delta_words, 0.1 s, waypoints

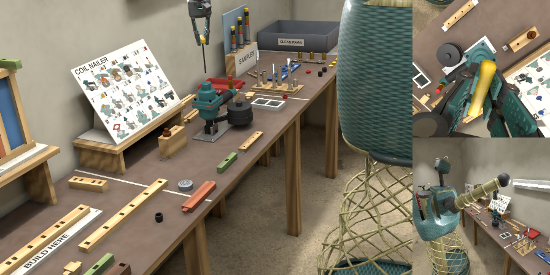R -56 450 1840, 0 100 0, -99 0 -12, 17. Base. Camera 845, -4 42 91, 100 9 0

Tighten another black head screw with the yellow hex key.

R right 5 down 12 near 16 ccw 33 close 17 B500500499
